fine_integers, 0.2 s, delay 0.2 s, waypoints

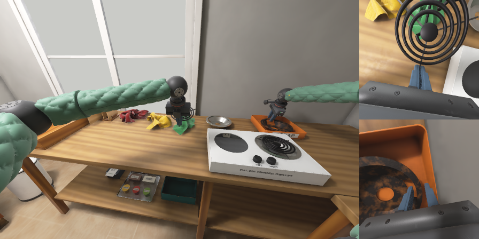R 738 -927 48, 28 -14 -95, 86 -41 31, 29. L 677 -186 158, 27 -13 -95, -43 -90 0, 2. Base. Camera 149 -33 462, 85 -25 -46, -28 -96 0
73758,-92740,4845,24296,15223,2367,2851,67737,-18561,15811,29634,-6649,4616,240,0,0,0

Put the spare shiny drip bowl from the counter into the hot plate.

74402,-90623,11796,24307,15286,2353,2551,67730,-18596,15879,29629,-6632,4495,15,3,0,2
